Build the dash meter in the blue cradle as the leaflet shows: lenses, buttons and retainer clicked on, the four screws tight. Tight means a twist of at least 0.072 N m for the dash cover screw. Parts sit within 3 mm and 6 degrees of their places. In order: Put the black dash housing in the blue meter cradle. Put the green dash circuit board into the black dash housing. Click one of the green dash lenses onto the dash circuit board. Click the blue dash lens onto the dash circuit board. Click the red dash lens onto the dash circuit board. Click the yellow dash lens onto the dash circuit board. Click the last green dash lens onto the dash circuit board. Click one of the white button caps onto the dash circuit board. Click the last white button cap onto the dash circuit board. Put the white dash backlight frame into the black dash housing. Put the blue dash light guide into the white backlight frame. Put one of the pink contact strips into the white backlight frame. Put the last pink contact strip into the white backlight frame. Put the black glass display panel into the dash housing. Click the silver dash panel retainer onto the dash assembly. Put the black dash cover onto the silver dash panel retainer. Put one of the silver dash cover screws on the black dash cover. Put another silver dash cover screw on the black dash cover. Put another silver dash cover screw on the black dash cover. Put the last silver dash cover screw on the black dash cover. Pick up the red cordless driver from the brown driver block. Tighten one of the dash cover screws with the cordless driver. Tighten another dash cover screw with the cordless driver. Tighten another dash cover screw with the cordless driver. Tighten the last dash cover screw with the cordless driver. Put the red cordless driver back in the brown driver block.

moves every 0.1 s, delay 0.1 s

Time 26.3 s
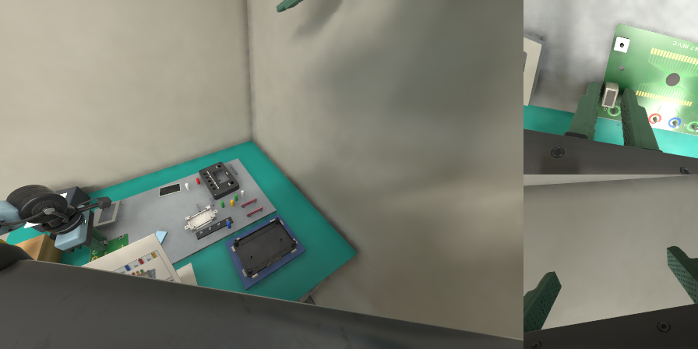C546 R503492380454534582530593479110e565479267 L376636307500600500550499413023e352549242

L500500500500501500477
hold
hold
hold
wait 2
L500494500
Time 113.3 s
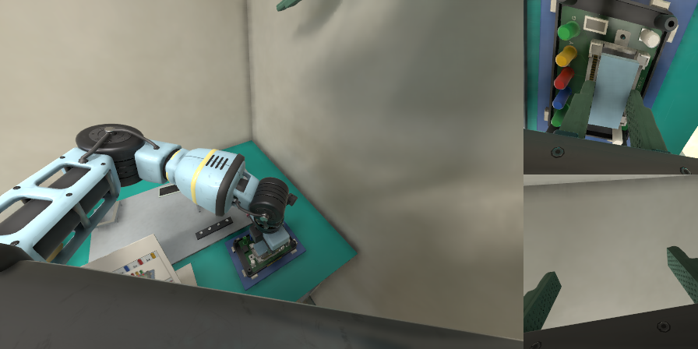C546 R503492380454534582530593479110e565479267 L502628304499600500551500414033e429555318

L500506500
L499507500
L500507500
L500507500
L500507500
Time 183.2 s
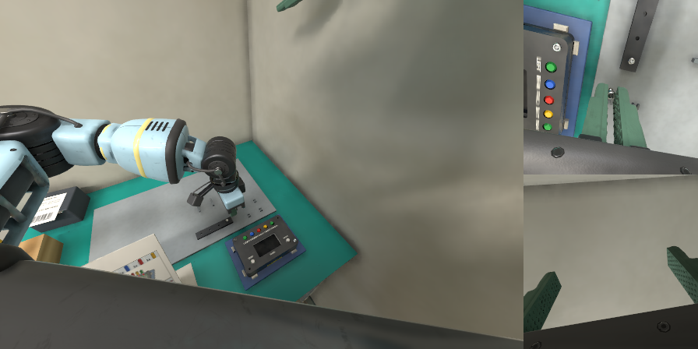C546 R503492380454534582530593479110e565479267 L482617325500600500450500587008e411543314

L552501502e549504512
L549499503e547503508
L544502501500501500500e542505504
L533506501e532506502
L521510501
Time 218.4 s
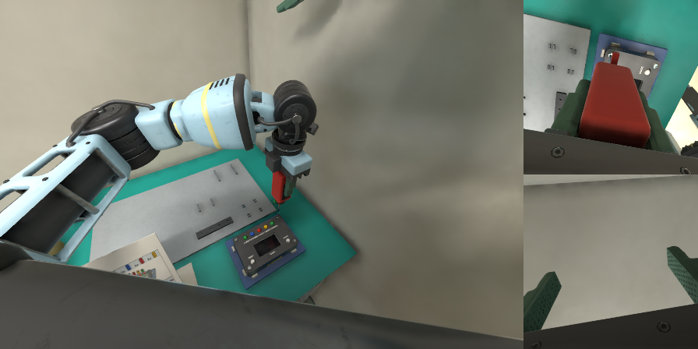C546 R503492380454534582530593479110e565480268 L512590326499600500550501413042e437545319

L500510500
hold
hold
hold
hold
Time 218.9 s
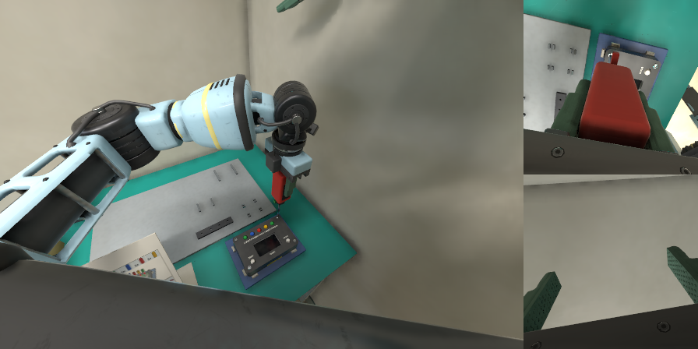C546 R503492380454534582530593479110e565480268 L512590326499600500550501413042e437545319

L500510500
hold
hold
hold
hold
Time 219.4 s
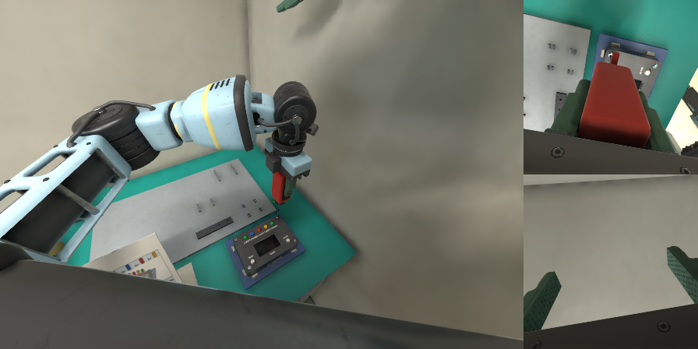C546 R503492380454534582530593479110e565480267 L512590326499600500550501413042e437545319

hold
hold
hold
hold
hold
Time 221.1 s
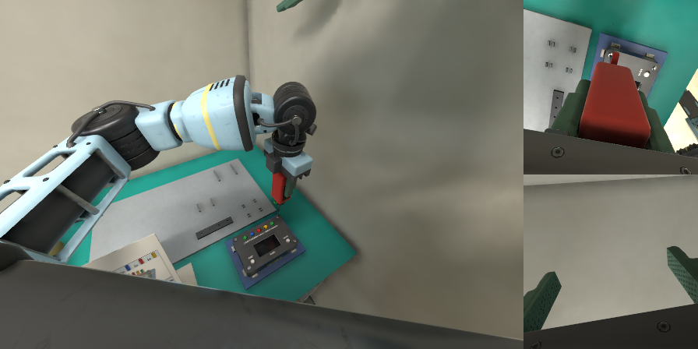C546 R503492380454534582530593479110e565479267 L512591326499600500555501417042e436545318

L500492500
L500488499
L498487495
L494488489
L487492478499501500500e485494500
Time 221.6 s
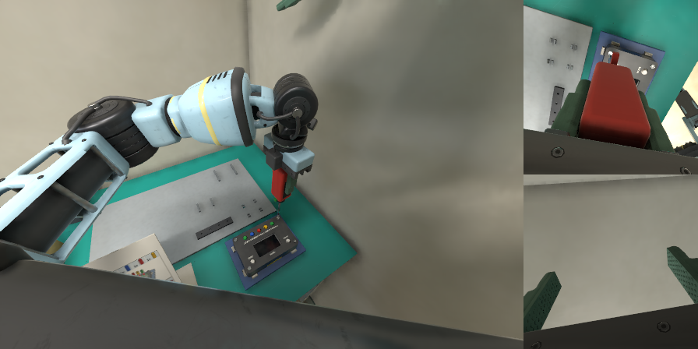C546 R503491380454534582530593479110e565479267 L511586324499600500556501417042e435542318

L481497467499502500500e480497499
L477499460499502500500e478500499
L476499458500502500500e480500498
L476501457499503500500e482501498
L477500458499503500500
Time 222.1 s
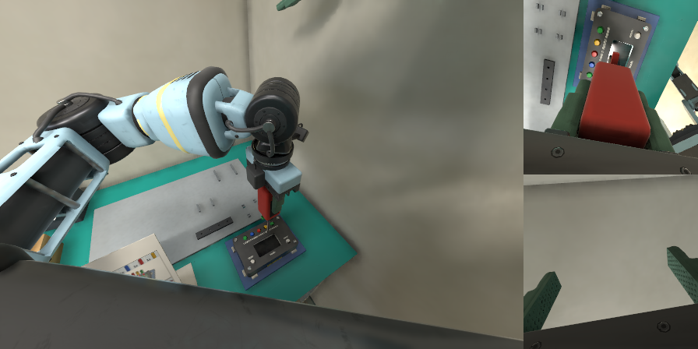C546 R503492380454534582530593479110e565479267 L500584305500600501553500415042e424541317

L478500461499502501500
L481500466
L488503477499501500500
L494506488
L498504496
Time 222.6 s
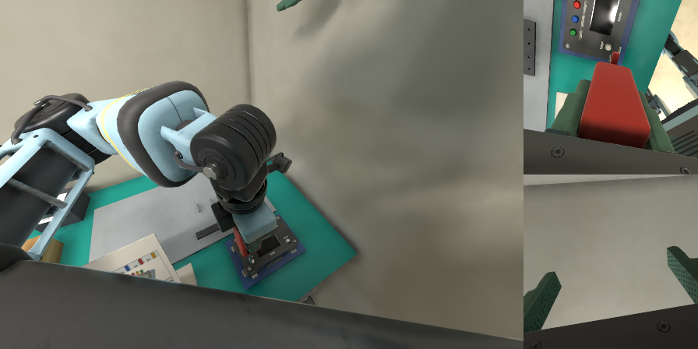C546 R503491380454534582530593479110e565479267 L491585289500600500550500413042e420542317

L499501499
hold
hold
L500502500
L500504500501500501500
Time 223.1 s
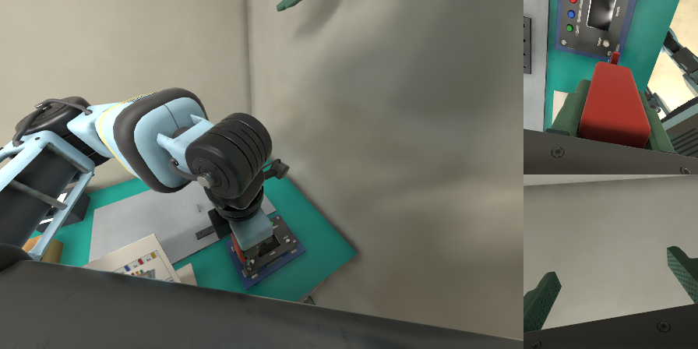C546 R503492380454534582530593479110e565479267 L490587288500600499550500413042e420542317

L500505500
L500506500
L500506500
L500506500
L500505500
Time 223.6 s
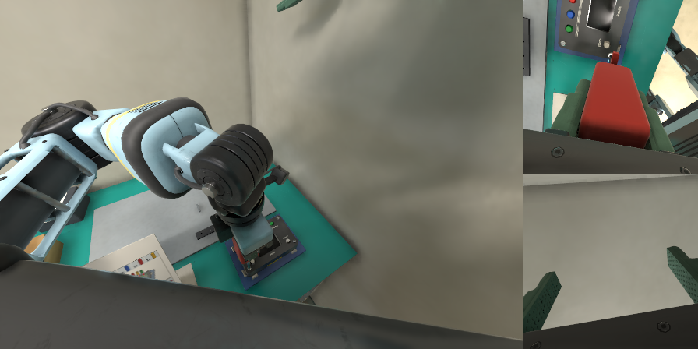C546 R503492380454534582530593479110e565479267 L490589288499600500550501413042e420544317

L500507500
hold
L499508500
hold
hold
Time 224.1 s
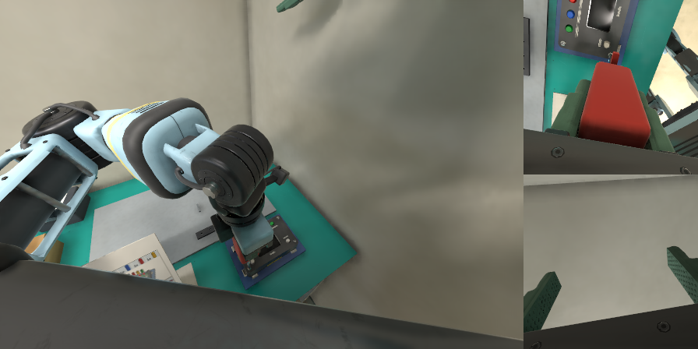C546 R503492380454534582530593479110e565480267 L490589288499600500550501413042e420544317

L500508501
hold
L499509500
L499509500
hold
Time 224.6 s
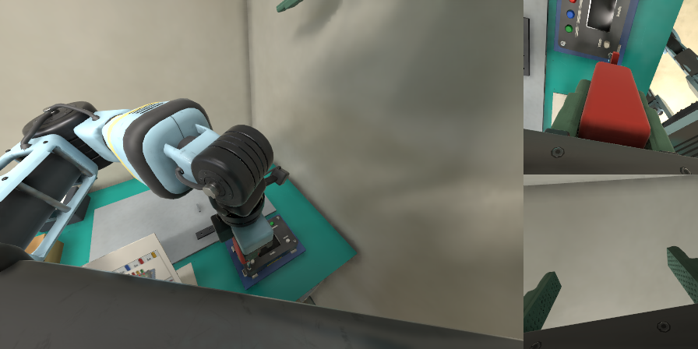C546 R503492380454534582530593479110e565479267 L490590288499600500550501413042e420544317

hold
hold
L500509500
hold
L499509500
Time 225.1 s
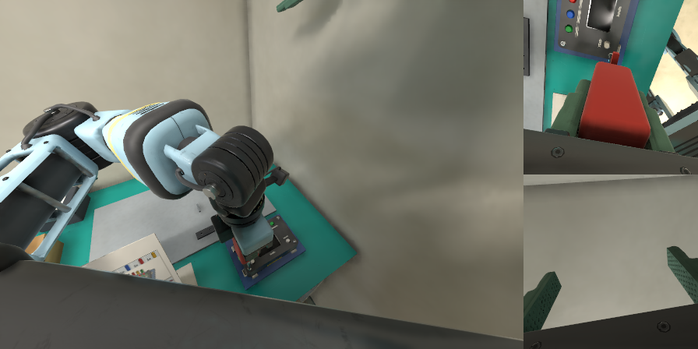C546 R503492380454534582530593479110e565479267 L491590288499600501550501413042e420544317

L499510501
hold
hold
hold
hold
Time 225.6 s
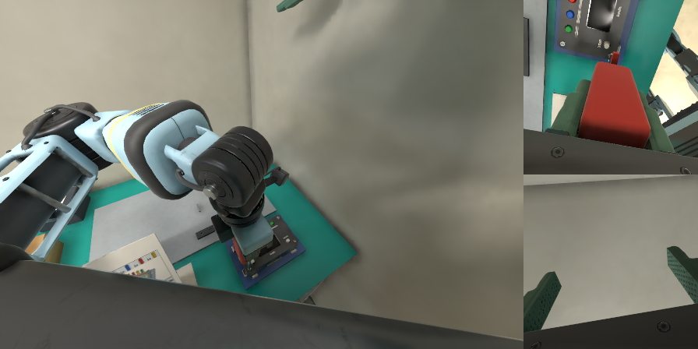C546 R503492380454534582530593479110e565479267 L490590288499600500550501413042e420545317

hold
hold
hold
hold
hold
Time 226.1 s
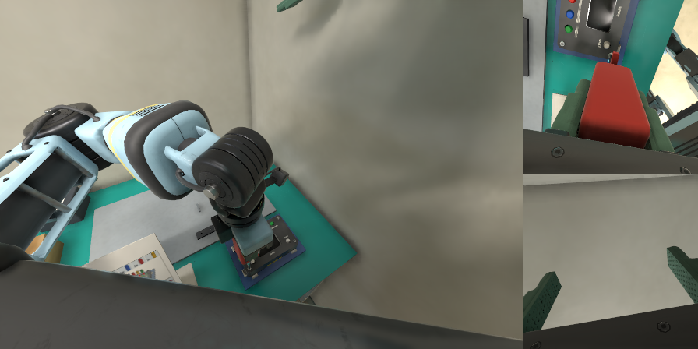C546 R503492380454534582530593479110e565479267 L490590288499600500550501413042e420545317

hold
hold
hold
hold
hold
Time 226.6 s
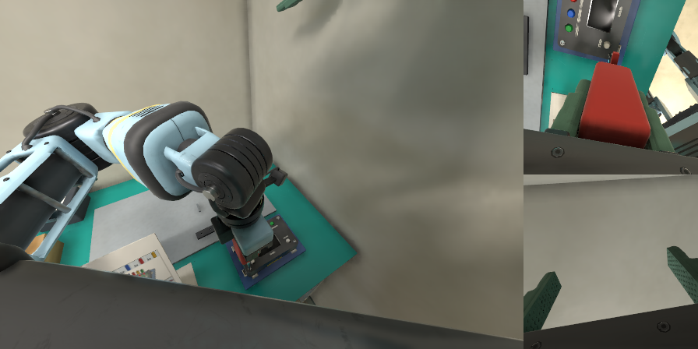C546 R503492380454534582530593479110e565479267 L490590288499600500552501414042e420545317

L500507500500503500500
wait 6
L500506500500500500500
L500505500500498500500
L500504500500497500500
L500503500500496500500
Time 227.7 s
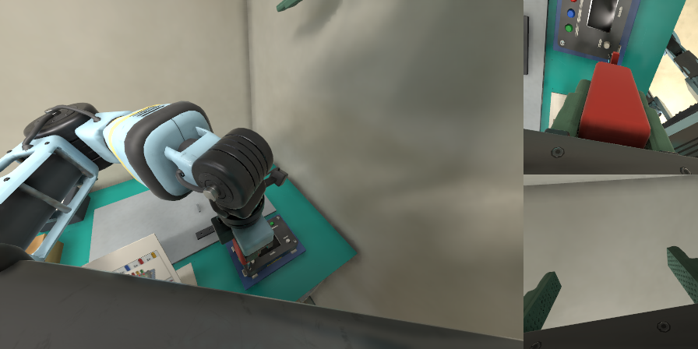C546 R503492380454534582530593479110e565479267 L490590288499600500553501415042e420545317

L500501500500497500500
L500497500
L500493500
L499488500
L497483501
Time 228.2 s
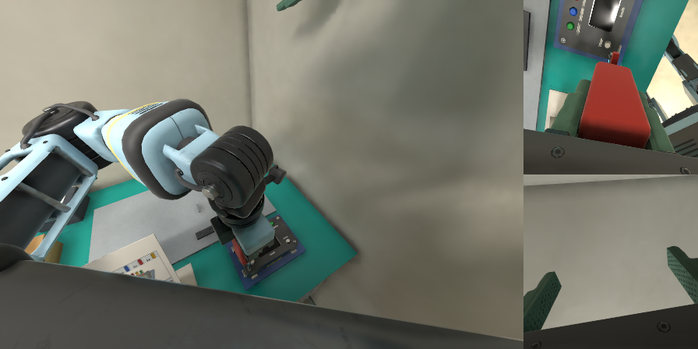C546 R503491380454534582530593479110e565479267 L490588288499600500556501417042e420543317

L492479504
L479480510
L467482516
L458482520499501500500e449493482
L455482522e445485475
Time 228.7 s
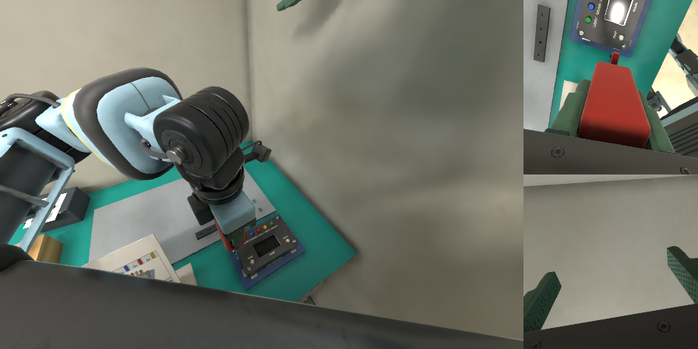C546 R503492380454534582530593479110e565479267 L480578293499600500555500417042e404538312

L454482521500501500500e447487471
L453482519e452495470
L451484516e456502468
L449487512e458505465
L447490507500501500500e459505460
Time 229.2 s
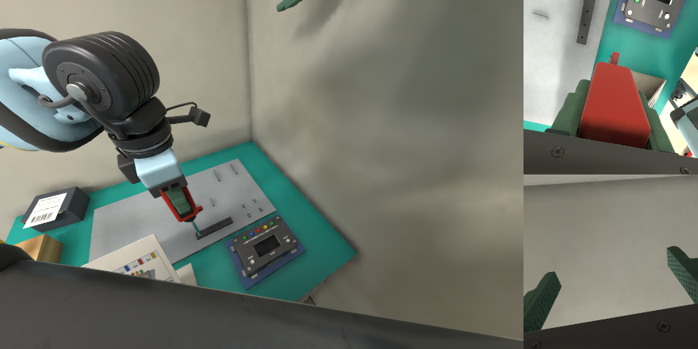C546 R503492380454534582530593479110e565479267 L454570303500600500554500416042e378536294

L447495501
L446498496
L447501492500501501500
L447505487
L449507484
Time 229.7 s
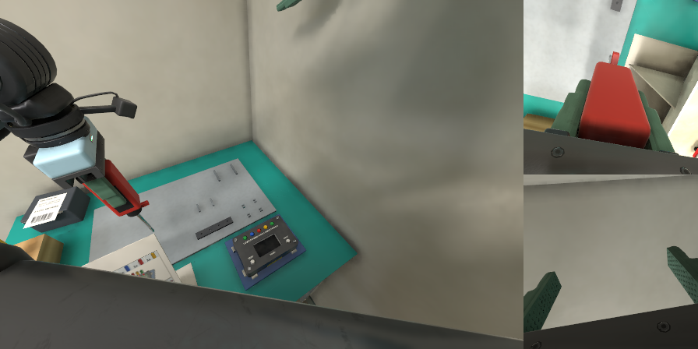C546 R503492380454534582530593479110e565479267 L425568302500600499553500415042e359541267

L450507483500501500500
L450507482
L450507482
L450507483
L449507483500501501500
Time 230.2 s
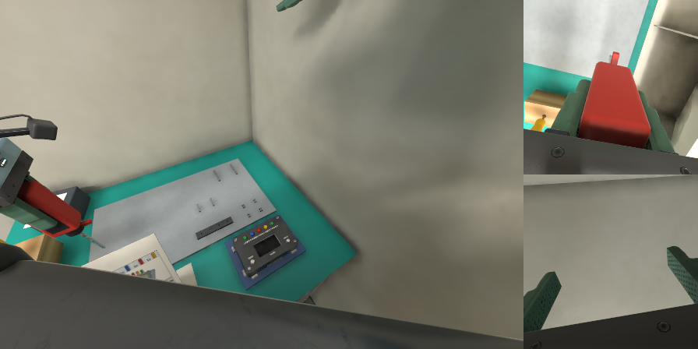C546 R503492380454534582530593479110e565479267 L397573292500600499552499414042e352544233

L449507483e506489445
L449507482e511478447
L449507482500501501500e513479455
L450507483
L451506484500501500500
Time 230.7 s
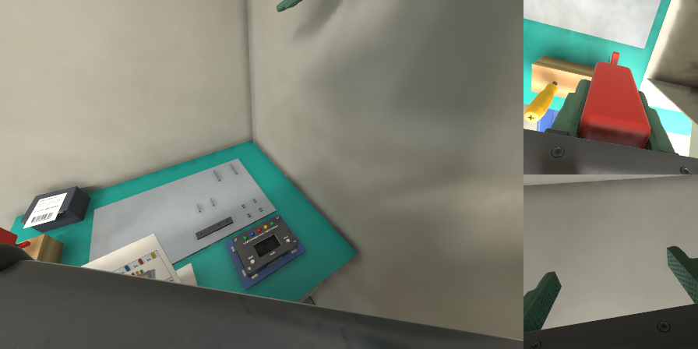C546 R503492380454534582530593479110e565479267 L370577283500600499550500414042e357537207

L456506485
L465505487
L477506492
L489506497
L497504499
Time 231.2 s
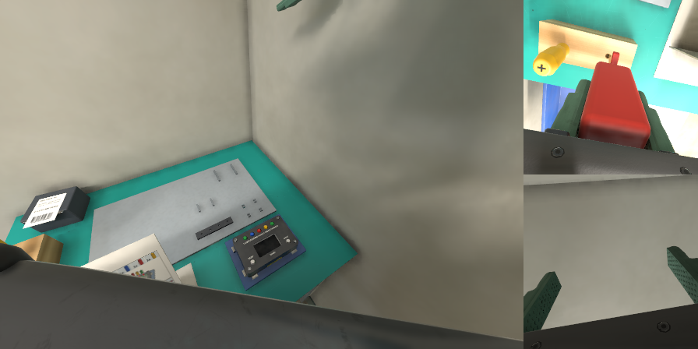C546 R503491380454534582530593479110e565479267 L351581276500600499550499413042e360537201

hold
L500499500
hold
hold
L500503501
L499507501e499504501
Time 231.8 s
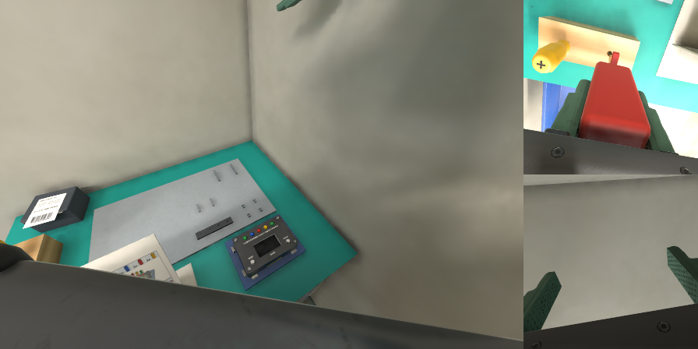C546 R503492380454534582530593479110e565479267 L350582276500600499550499413042e360537200

L499510501e499505500
L499512500
L500517500
L500522500
L500526500
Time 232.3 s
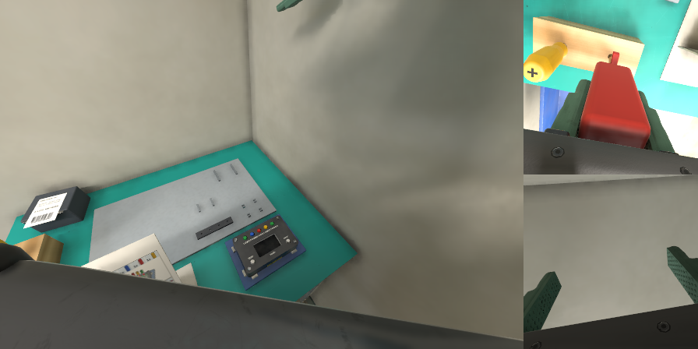C546 R503492380454534582530593479110e565479267 L350591276500600499550499413042e360538200

L500527500e499505501
L501520500
L501512500
L500505500
L500501500
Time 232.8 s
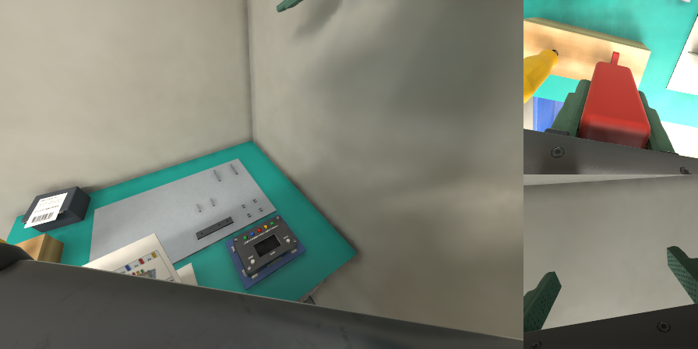C546 R503492380454534582530593479110e565479267 L350601277500600499550499413042e360540201

hold
hold
L500500500500500500516
hold
hold
hold
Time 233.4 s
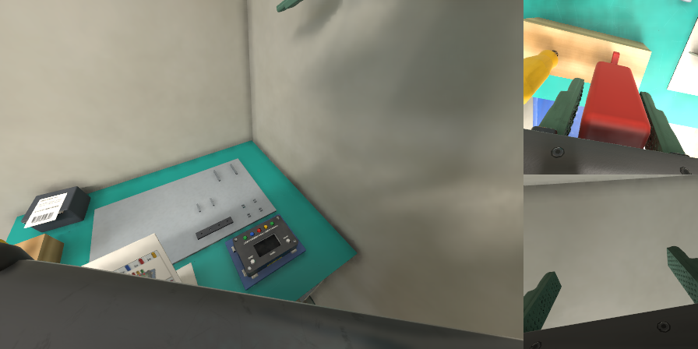C546 R503492380454534582530593479110e565479267 L350601277500600499550499413058e360540201

L500499500
L500494500
L500486499
L500475499
L501465500e500498500
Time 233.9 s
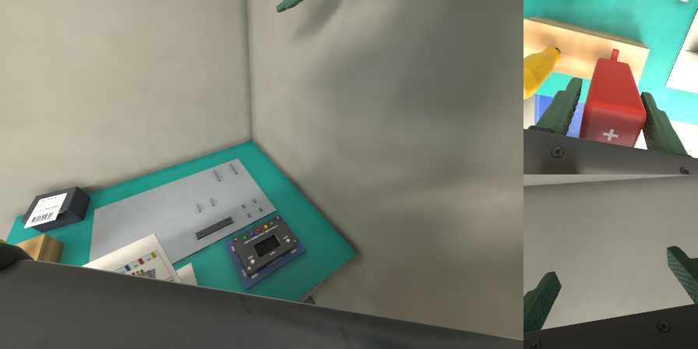C546 R503492380454534582530593479110e565479267 L350595276500600499550499413058e360539200

L501459500e499499503
L504458499500500500540e500494502
L519466491500500500540e506483492
L534476483500500500534e511483483
L540483481
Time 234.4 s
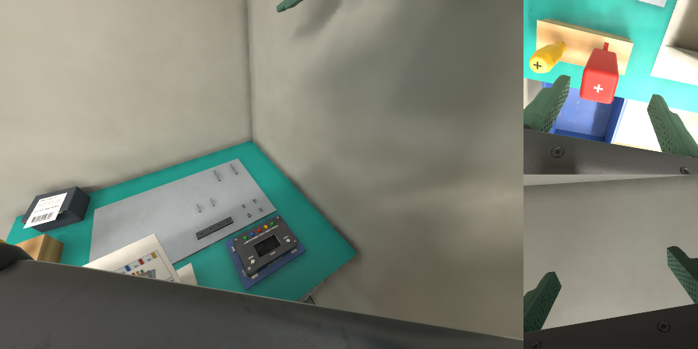C546 R503492380454534582530593479110e565479267 L358576273499600500550500413095e362534197

L537488482
L527492487
L516496492
L508499496
hold
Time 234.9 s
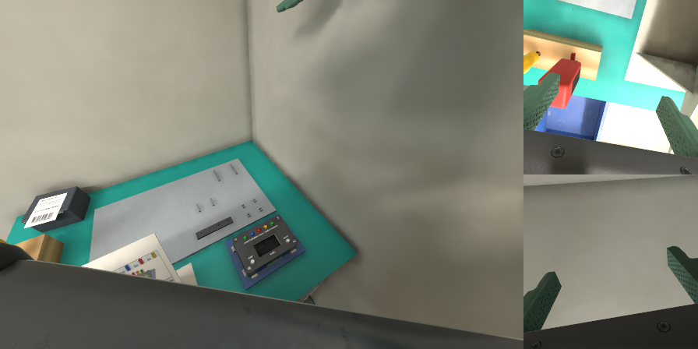C546 R503492380454534582530593479110e565479267 L370572267499600499550500413100e366532191

hold
hold
hold
hold
hold
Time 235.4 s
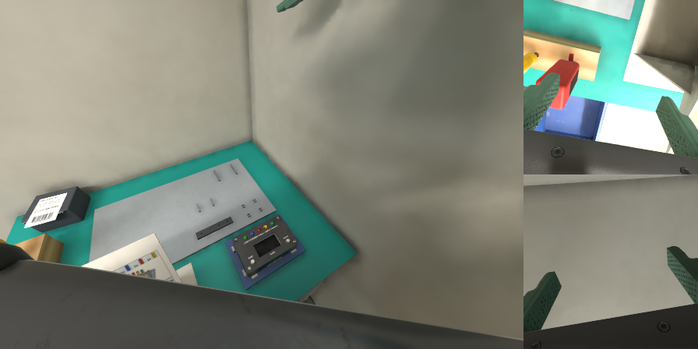C546 R503492380454534582530593479110e565479267 L370572267500600499550500413100e366532191

hold
hold
hold
hold
hold
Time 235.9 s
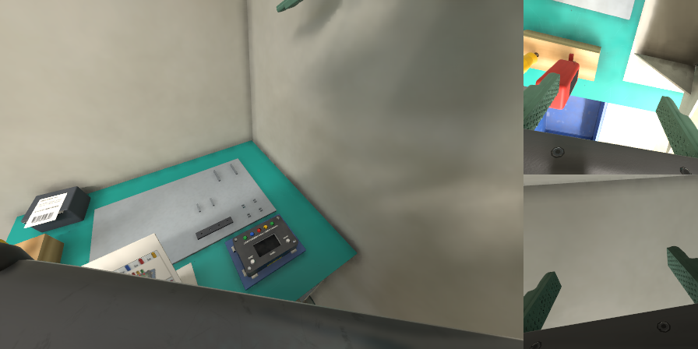C546 R503492380454534582530593479110e565479267 L370572267500600499550500413100e366532191

done
